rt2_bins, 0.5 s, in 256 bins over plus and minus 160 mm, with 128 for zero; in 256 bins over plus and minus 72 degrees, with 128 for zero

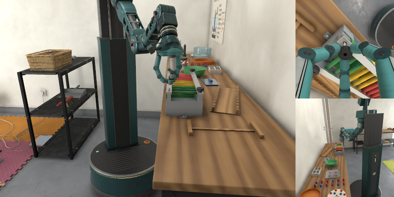R 638 30 143, 0 1 -100, -99 17 0, 21, tips 0 -18 152, 17 10 152, -17 10 152. Base. Camera 1378 -324 355, -89 32 -33, 34 94 -1

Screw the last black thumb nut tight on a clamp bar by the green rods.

0 129 128 118 128 128 128 243 128 128 128 128 128 128 128 128 128 128 128 128
